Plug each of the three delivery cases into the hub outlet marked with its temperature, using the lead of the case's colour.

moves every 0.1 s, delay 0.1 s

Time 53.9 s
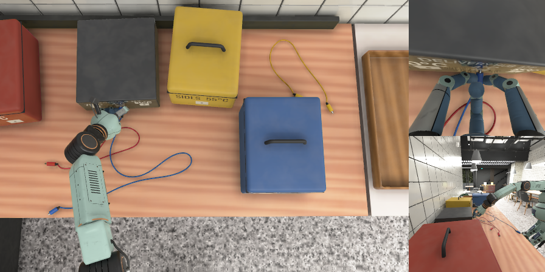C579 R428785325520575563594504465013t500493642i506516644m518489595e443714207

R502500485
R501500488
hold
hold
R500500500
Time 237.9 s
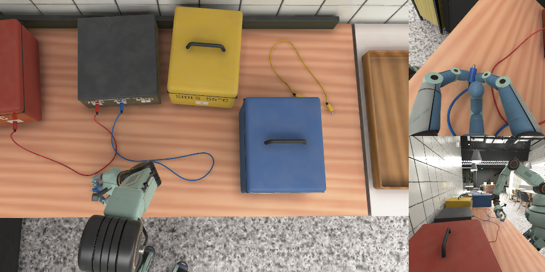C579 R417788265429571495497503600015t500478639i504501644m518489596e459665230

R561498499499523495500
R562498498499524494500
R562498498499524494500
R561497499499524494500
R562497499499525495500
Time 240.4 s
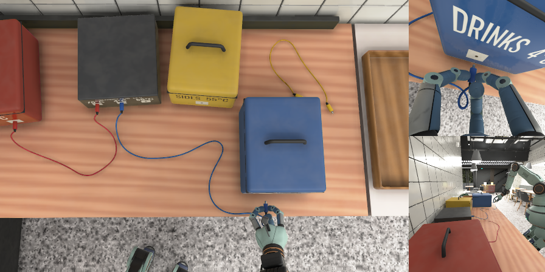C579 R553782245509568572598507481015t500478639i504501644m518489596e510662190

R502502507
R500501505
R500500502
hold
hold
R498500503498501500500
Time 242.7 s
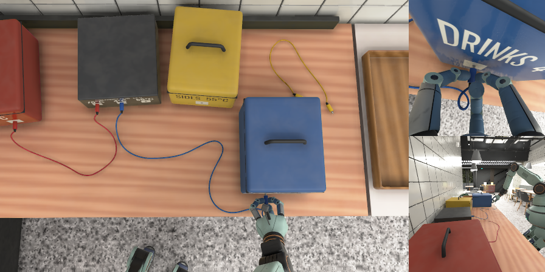C579 R553783252508572569598506482015t500478639i504501643m518489596e508662194

R502500503500493500500
R500500502500502500500
R497500501500510500500
R499501502500502500500
R502501503500492500500
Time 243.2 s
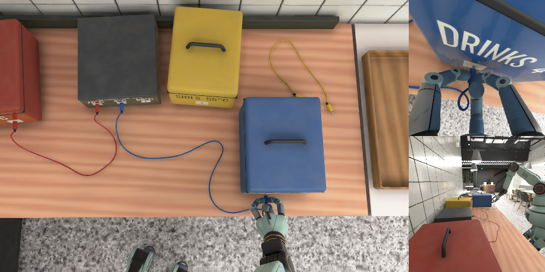C579 R553783252508572569598506482015t500478639i503501643m518489596e508662194

R501501502500499500500
R497500501500509500500
R497500502500505500500
R500500502500497500500
R502501501
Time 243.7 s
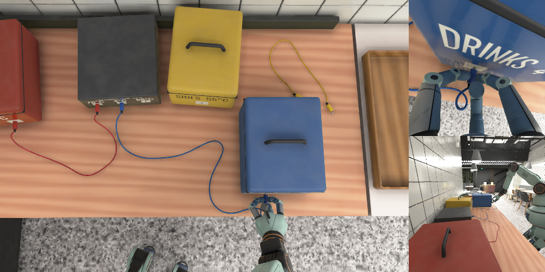C579 R553783253508572569598506482014t500478639i502501642m518489596e508662194

R501501501
hold
hold
hold
R501500501500498500500
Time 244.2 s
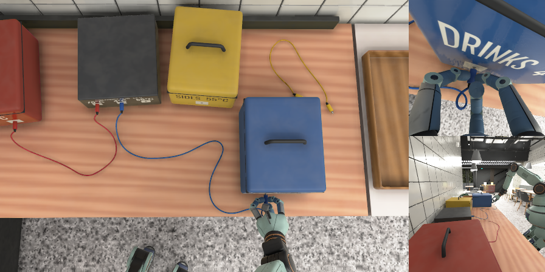C579 R553784253506572569599506484014t500478639i503501643m518489596e508663194

R501500501500495500500
R502500502500493500500
R502501503500494500500
R499501503500503500500
R497500502500510500500
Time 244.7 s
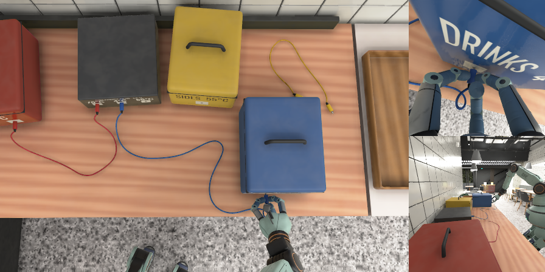C579 R554784253501572569599506492014t500478639i502501642m518489596e510664193

R499500502500502500500
R502500503500492500500
R501501503500499500500
R498501502500509500500
R499500502500502500500
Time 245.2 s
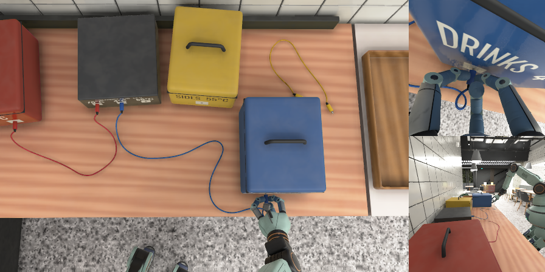C579 R553784253504572569599507487013t500478639i501501642m518489596e509664194

R502500502499491500500
R501501502500498500500
R498501501500509500500
R497500500500506500500
R500500501500497500500
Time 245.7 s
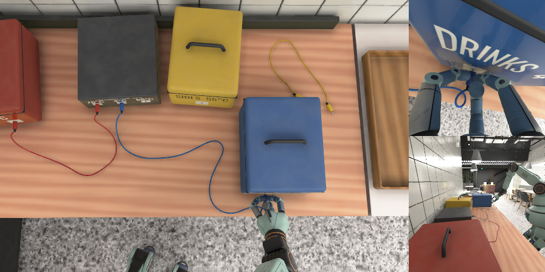C579 R553784254506572569598507484013t500479639i501500642m518489596e508663194

Ri502501501
R501500501500498500500i503502502
R500500501i503502503
Ri503501503
Rt500491501i509505504
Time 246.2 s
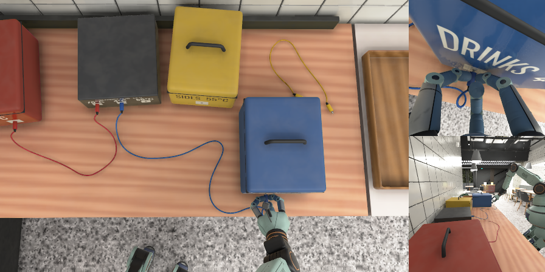C579 R553783254503572569599507488014t500480638i504503644m518489596e509664194

Rt500492500i509504503
hold
Rt500494500i504502501
Rt500496501i505502502
Rt500498501
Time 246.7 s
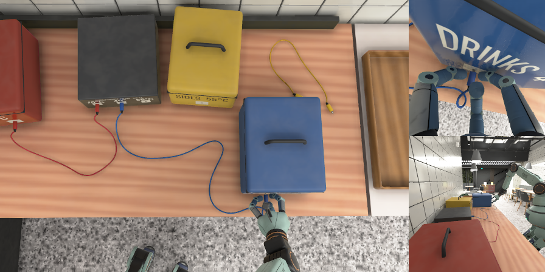C579 R553784254503572569599507488025t500471639i509506646m518489596e509664194

Ri505502502
Ri506502502
Ri506501503
hold
Ri507501503
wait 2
R499501498502499498500
R499502496503498496500
R499503496i506501501
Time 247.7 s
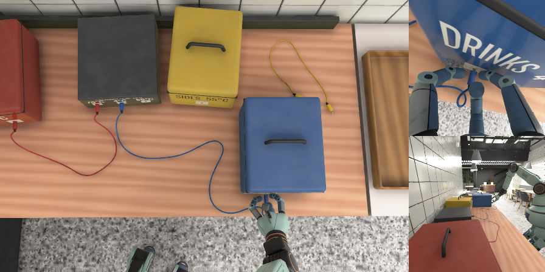C579 R553784253504571570599505489027t500470639i512507648m518489596e509664194

R500504497501499499500i502500500
Ri496499498
hold
Rt500501500
hold
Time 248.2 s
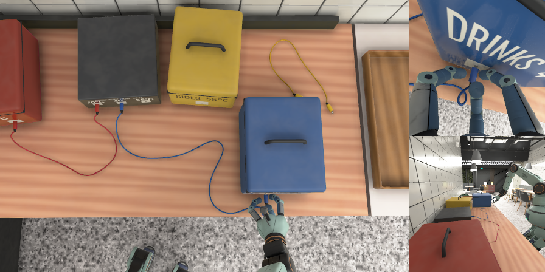C579 R553785252504570572600503491026t500470639i511506647m518489596e510665193

Rt500501499i492496496
hold
Ri492496497
Ri493496498
Ri494496498
Ri493495497
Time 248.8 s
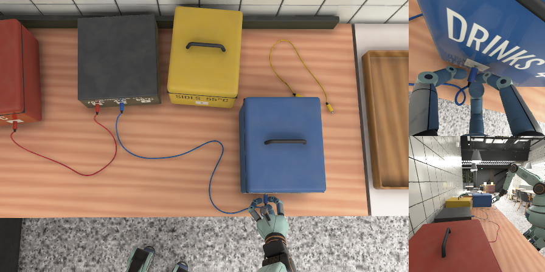C579 R553785252504570572600503491020t500471638i503502644m518489596e510665193

Ri495495496
Ri498496496
Ri503499499
Ri506501501
Rt500502498i507503502
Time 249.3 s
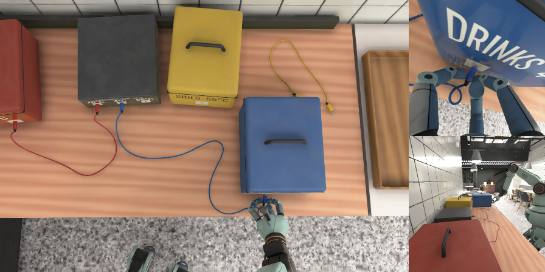C579 R553785252504570572600503491018t500471638i499499640m518489596e510665193

Rt500501499i508504504
Rt500500501i506505504
Rt500499501i500501502
Rt500509501i496499500
Rt500510500i495498498
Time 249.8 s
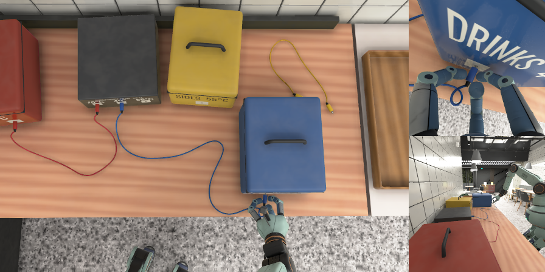C579 R553785252504570572600503491022t500471638i507504645m518489596e510665193

Rt500510500
Rt500512497i496497498
Rt500514495i495494496
Rt500514494i493491494
Rt500514494i494488494
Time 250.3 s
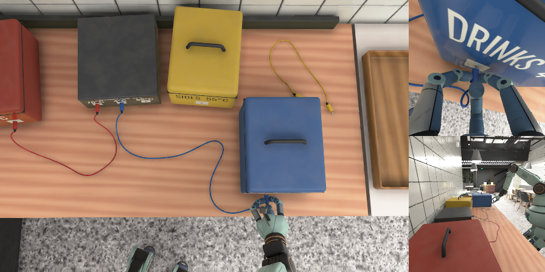C579 R553785252504570572600503491014t500483639i505506645m518489596e510665193

hold
hold
hold
R500500500500501500500
R499500500500502500500
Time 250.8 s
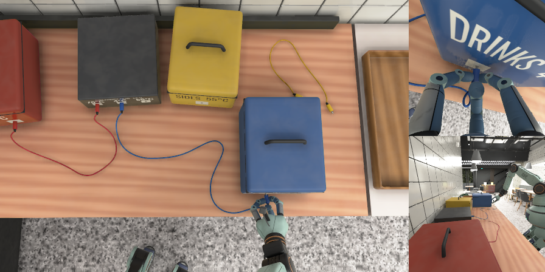C579 R553785252504570572600503491014t500485639i505507646m518489596e510665193

R499500501500503500500
R499500501500503500500
R499500501500502500500
R499500501500502500500
R500500501500503500500
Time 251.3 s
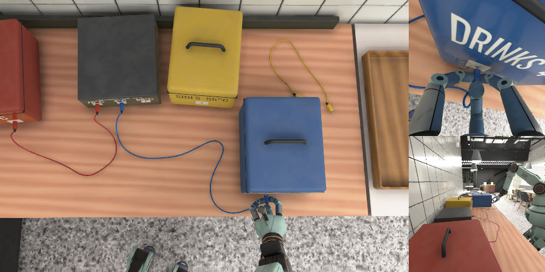C579 R552785252507570571599503487014t500486639i505508646m518489596e509664194

R500500501
hold
R500500501500501500500
hold
hold
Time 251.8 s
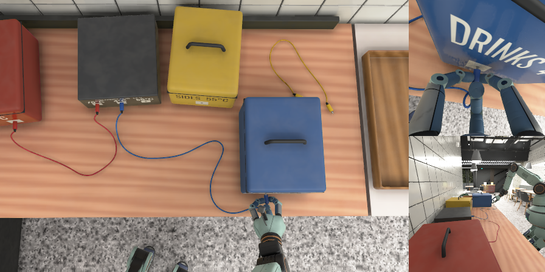C579 R552785252509570571599503484014t500486639i505509646m518489596e509663194

R501499502500496500500
R501499503500494500500
R499500503500503500500
R497500503500511500500
R499499503500502500500
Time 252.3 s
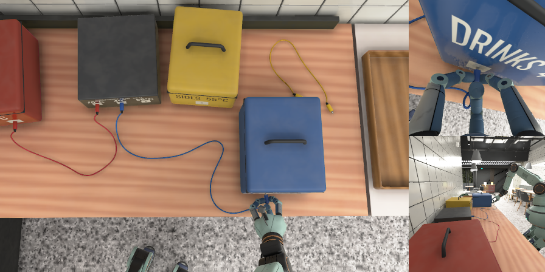C579 R552785252508570571599503485013t500486639i504509646m518489596e509663194

R503500503500491500500
R502501503500498500500
R498500502500510500500
R498500502500506500500
R502500502500497500500
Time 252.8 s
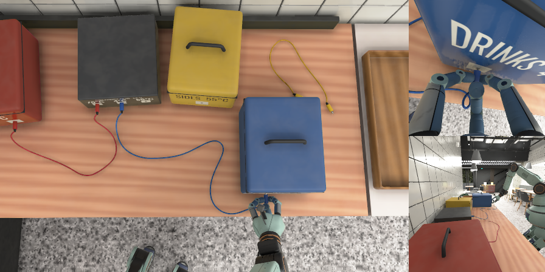C579 R551784253511570571598503481013t500487639i503510645m518489596e507662195

hold
R502500502500498500500
hold
hold
R502500502501496500500
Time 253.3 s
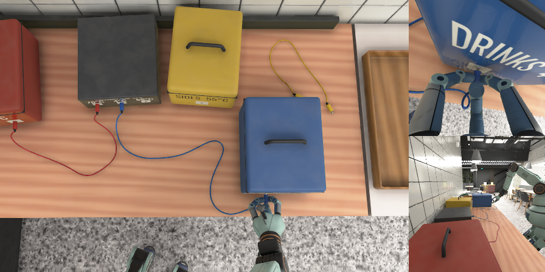C579 R551784253509570571599503484013t500487639i502510645m518489596e508663194

R502500503501492500500
R500500503500498500500
R498500503500507500500
R497500503500511500500
R498500502500510500500
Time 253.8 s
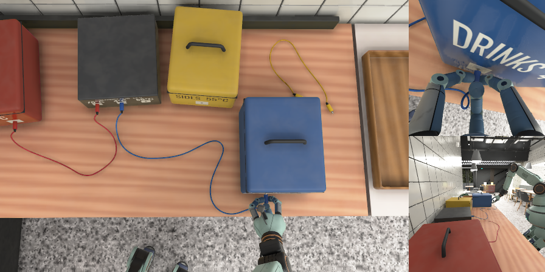C579 R551784253508570571599503486013t500487638i502510645m518489596e508663194

R500500502500502500500
R502500503500494500500
R504500503500489500500
R504500502500490500500
R501500502500498500500
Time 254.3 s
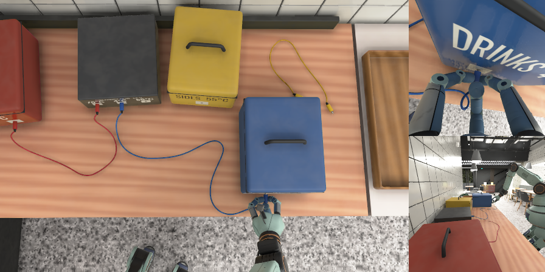C579 R551784253507570571599503487013t500487638i501510645m518489596e508663194

R499500503500507500500
R498501503500511500500
R498500503500510500500
R500500502500502500500
R502501503500494500500
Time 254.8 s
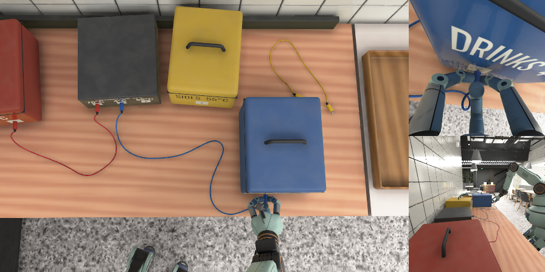C579 R551784253513570570598503478013t500487638i501510645m518489596e507662195

R504501503500489500500
R504501503500490500500
R501501503500498500500
R499501502500507500500
R498501503500511500500
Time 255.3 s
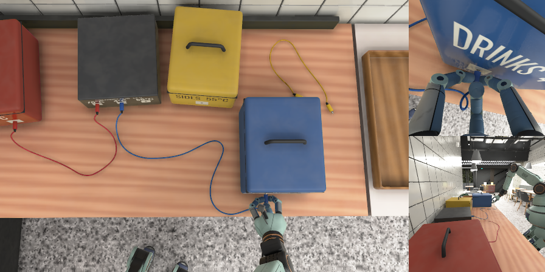C579 R551784253505570571599503489013t500487638i501510644m518489596e509664194

R498501503500510500500
R500501502500502500500
R502501502500495500500
R502501502500494500500
hold
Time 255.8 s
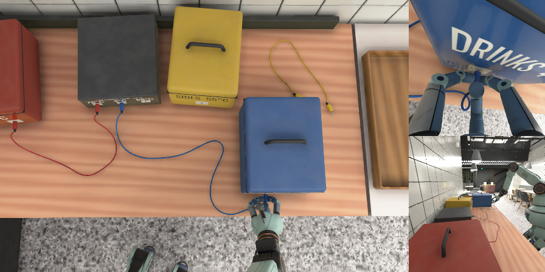C579 R551784254511570571598503482013t500487638i501510645m518489596e507663195

hold
R502501502500496500500
R502500502500491500500
R503501503500489500500
R503501503500490500500
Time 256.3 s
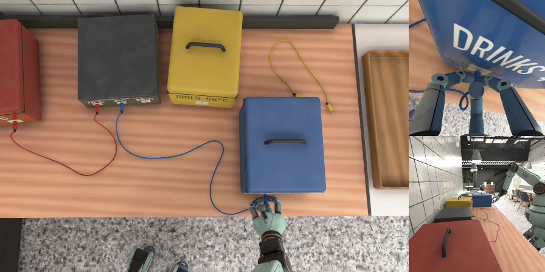C579 R551784254505570571599503490013t500487638i500510644m518489596e509664194

R501501503500498500500
R499501502500506500500
R498501502500510500500
R498501503500509500500
R500501503500502500500
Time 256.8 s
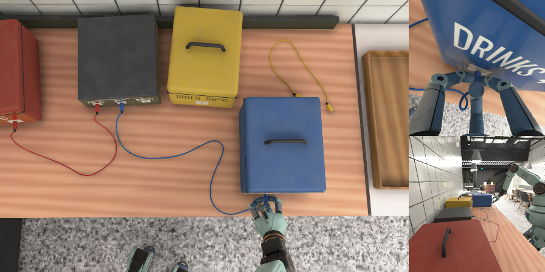C579 R551784254505570571599503490013t500487638i500510644m518489596e509664194

R502501503500494500500
R503501503500490500500
R502501503500491500500
R501501503500498500500
R499501503500506500500
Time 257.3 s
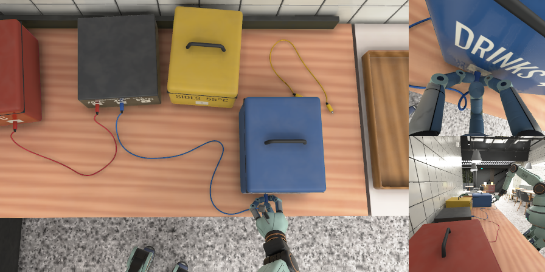C579 R551784254499570571600503498013t500487638i500510644m518489596e510665194

R498501503500510500500
R498501503500509500500
R500501503500502500500
R502501503500494500500
R503501503500490500500
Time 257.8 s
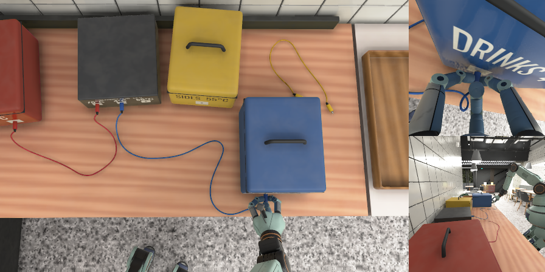C579 R551784254506570571599503488013t500487638i500510644m518489596e508663195

R503501504500491500500
R501501503500499500500
R499501503500506500500
R498501503500509500500
R498501503500509500500
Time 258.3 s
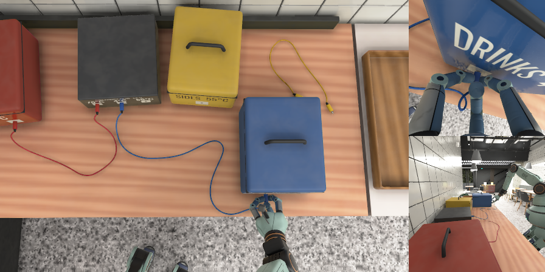C579 R551784254502570571600503494013t500487638i499510644m518489596e510664194

R500501503500502500500
R502501503500495500500
R502501503500495500500
hold
hold
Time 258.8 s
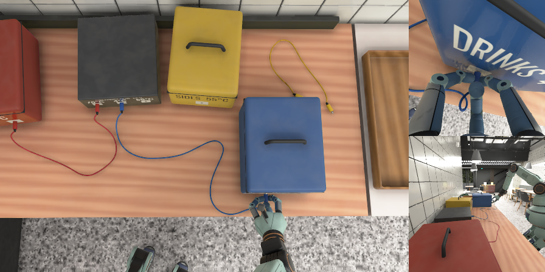C579 R551784254503570571600503492013t500487638i499510644m518489596e509664194

R502501503500495500500
R502501504500492500500
R501501503500498500500
R500501503500506500500
R498501503500511500500
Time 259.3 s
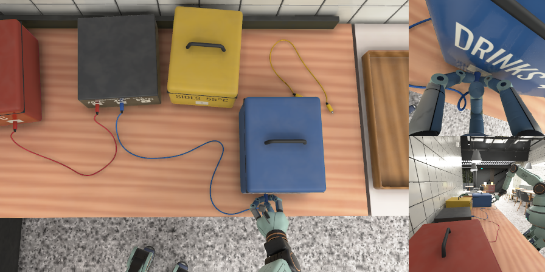C579 R551784254499570571600503498013t500487638i499510644m518489596e510665194

R498501503500510500500
R500501504500502500500
R502501504500494500500
R503501503500490500500
R503501503500490500500
